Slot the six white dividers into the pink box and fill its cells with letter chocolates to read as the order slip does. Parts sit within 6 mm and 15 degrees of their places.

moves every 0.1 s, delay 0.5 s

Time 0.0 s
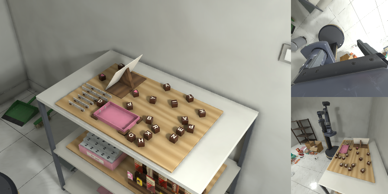C539 R320692482499600499554500416110e245623520

hold
B502498502
B507492506
B514484512
B521477518
B527470524
B533464529
B538460532
B542455536
B545452538
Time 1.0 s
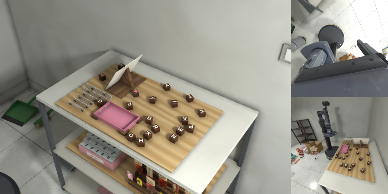C539 R326691482500600499556500417110e249623519

B546451539
B546452540
B545452540
B543454537
B540457534
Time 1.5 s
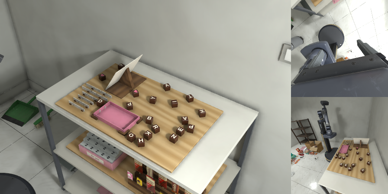C539 R357691486500600499566500424110e275623513

B535463530
B529469526
B523474521
B517481515
B510489508
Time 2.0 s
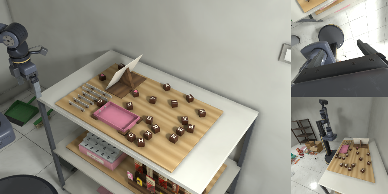C539 R394692495499600499576500435110e309623511

hold
hold
hold
hold
hold
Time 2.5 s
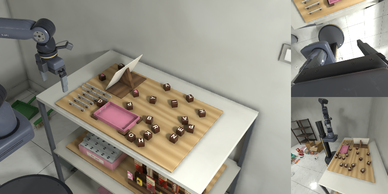C539 R414692503499600499581500441110e329623511

R500503506500498500500
R500506513500496500500
R501511524500493500500
R501517535500490500500
R501521543499488501500
